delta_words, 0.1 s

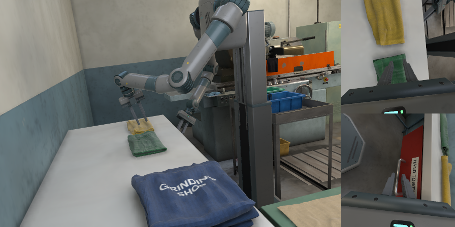R -14 561 1699, -48 66 -58, -72 -67 -17, 24. L -202 366 1444, 24 95 19, 94 -28 21, 34. Base. Camera 1287, -3 23 97, 99 11 0

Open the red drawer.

R left 5 down 7 near 5 tipaway 0 close 1 L right 0 B500500500
